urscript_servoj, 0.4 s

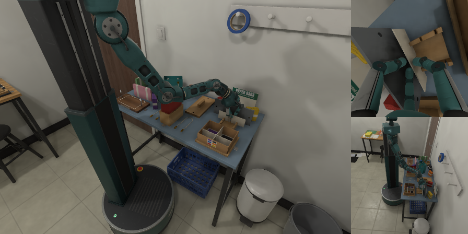R joints -37 24 70 -26 -41 -141, 560 312 67, 27 17 -95, -94 -17 -30, 17, tips 0 -17 153, 14 8 153, -15 8 153. Torso joints 740. Base. Camera 474 -566 680, -23 76 -61, 96 28 -2
servoj([-0.6383, 0.4259, 1.2256, -0.4538, -0.7212, -2.4658])
rq_move(226)
set_thumb([0.000, -0.017, 0.153])
set_index([0.014, 0.008, 0.153])
set_middle([-0.015, 0.008, 0.153])
set_torso([0.740])
set_base([0.000, 0.000, 0.0000])

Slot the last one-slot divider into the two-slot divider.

servoj([-0.6385, 0.4203, 1.1886, -0.4834, -0.6727, -2.4271])
set_thumb([0.000, -0.017, 0.152])
set_index([0.014, 0.008, 0.152])
set_middle([-0.014, 0.008, 0.153])
set_base([0.000, 0.000, 0.0001])
